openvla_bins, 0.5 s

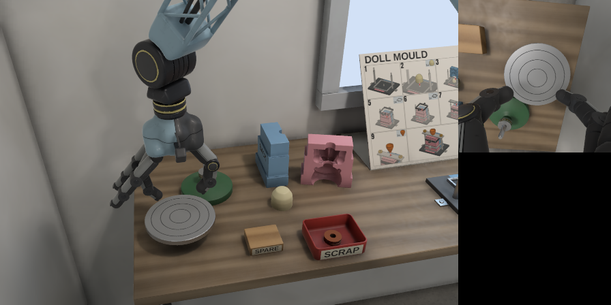R -102 74 867, 3 84 54, -98 14 -16, 69, tips 0 -47 173, 30 125 157, 0 45 175, -30 121 160. Camera 639, -2 -84 -53

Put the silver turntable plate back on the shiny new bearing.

127 138 129 128 128 128 182 128 114 128 128 128 128 128 144 129 128 129 127
